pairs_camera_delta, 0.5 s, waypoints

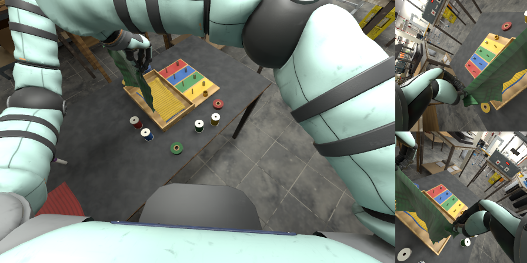R -162 -184 407, -23 41 88, 66 -60 46, 0, tips 13 33 105, 18 40 105, 3 38 105. L -298 -310 473, -24 42 87, -66 59 -46, 0, tips 14 -40 102, 17 -48 104, 3 -40 105. Base. Camera 582, -1 -44 -90

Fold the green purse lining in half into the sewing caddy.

R: position x=+0 y=+1 z=+1 rotation rx=+0.0 ry=+0.0 rz=-0.1 thumb thumb_x=+5 thumb_y=+35 thumb_z=-21 index index_x=-4 index_y=-25 index_z=-16 middle middle_x=+2 middle_y=-12 middle_z=-8 | L: position x=-1 y=+0 z=+1 rotation rx=+0.0 ry=-0.1 rz=-0.1 grip=+1 thumb thumb_x=+4 thumb_y=-26 thumb_z=-17 index index_x=+0 index_y=+20 index_z=-10 middle middle_x=+1 middle_y=+10 middle_z=-6 | base forward=+0 left=+0 turn_left=+0.0
